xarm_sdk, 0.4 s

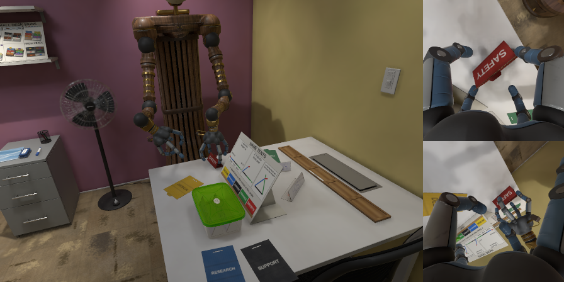R 683 -193 155, 2 66 -75, -6 75 65, 46, tips 0 -33 163, 146 0 158, 0 33 163, -145 0 159. L 679 33 54, 0 0 -100, -99 -10 0, 127, tips 0 74 179, 72 0 179, 0 -74 179, -73 0 179. Base. Camera 2021 -381 814, -87 26 -42, 31 95 -5
right.set_servo_cartesian([683.1, -193.5, 155.5, 139.1, 3.2, -178.0])
right.set_gripper_position(201)
right.move_thumb(0.0, -33.0, 162.6)
right.move_index(145.7, 0.3, 157.8)
right.move_middle(0.0, 32.7, 162.7)
right.move_ring(-144.7, 0.3, 158.8)
left.set_servo_cartesian([679.1, 33.3, 54.0, 179.9, 0.1, -84.2])
left.set_gripper_position(555)
left.move_thumb(0.0, 73.5, 179.4)
left.move_index(72.3, -0.1, 179.0)
left.move_middle(0.2, -73.6, 179.1)
left.move_ring(-72.5, -0.4, 179.1)
base.move(0.0, 0.0, 0.0)

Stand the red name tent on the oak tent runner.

right.set_servo_cartesian([683.1, -193.5, 155.5, 139.2, 3.2, -178.0])
right.move_thumb(0.0, -32.7, 162.4)
right.move_index(146.3, 0.3, 157.8)
right.move_middle(0.6, 32.9, 162.8)
right.move_ring(-147.4, 0.3, 156.7)
left.set_gripper_position(482)
left.move_thumb(0.0, 68.7, 178.4)
left.move_index(65.6, -0.1, 178.0)
left.move_middle(0.2, -66.7, 178.2)
left.move_ring(-65.8, -0.4, 178.1)
